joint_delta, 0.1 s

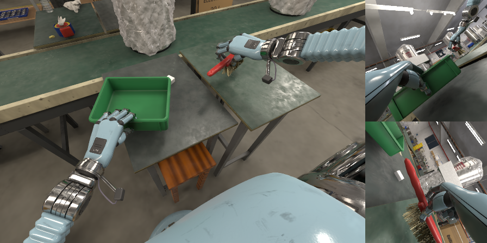R joints 2 102 -24 100 46 5 22, 543 -465 924, 37 -30 -88, 85 48 19, 32, tips 16 67 127, 26 115 128, 7 115 128, -10 63 58, -22 62 51. L joints 6 36 -33 126 10 -19 21, 453 -12 867, 42 -41 -81, -62 52 -58, 0, tips 17 -79 124, 24 -98 128, 6 -95 126, -11 -93 122, -28 -97 107. Torso joints 352. Camera 123 -34 1298, 51 -27 -82, -46 -89 0

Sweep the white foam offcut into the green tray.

R694492302471301572668485t501515497i498486497m500486496r500500500l501500500 L494500542471501516510499t500490497i499509496m500502499r500500500l500501499 T501
